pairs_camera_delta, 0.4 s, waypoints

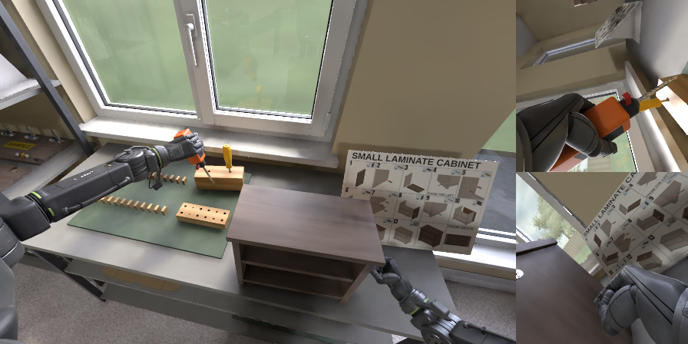R 275 233 575, -93 -25 27, 37 -62 69, 0, tips 18 37 68, 14 40 105, 5 36 63, -8 33 56, -19 32 50. L -205 -79 714, 12 -30 95, -95 23 20, 25, tips 12 -16 106, 18 -61 108, 4 -46 101, -13 -45 98, -26 -64 93. Base. Head 12 42. Camera 1406, 0 -74 -67

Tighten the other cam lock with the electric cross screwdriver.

R: position x=+0 y=+0 z=+0 rotation rx=+0.0 ry=-0.1 rz=+0.0 grip=+1 thumb thumb_x=+0 thumb_y=+1 thumb_z=-1 index index_x=+0 index_y=+0 index_z=+1 middle middle_x=+0 middle_y=+0 middle_z=+0 ring ring_x=+0 ring_y=+0 ring_z=+0 little little_x=+0 little_y=+0 little_z=+0 | L: position x=+11 y=-60 z=+61 rotation rx=+5.6 ry=-12.7 rz=+17.0 grip=-15 thumb thumb_x=-2 thumb_y=-23 thumb_z=-3 index index_x=+0 index_y=+16 index_z=-4 middle middle_x=+0 middle_y=+13 middle_z=-9 ring ring_x=+4 ring_y=+12 ring_z=-7 little little_x=+2 little_y=+0 little_z=+0 | base forward=+0 left=+0 turn_left=+0.0 | head pan=-0.1 tilt=+0.0
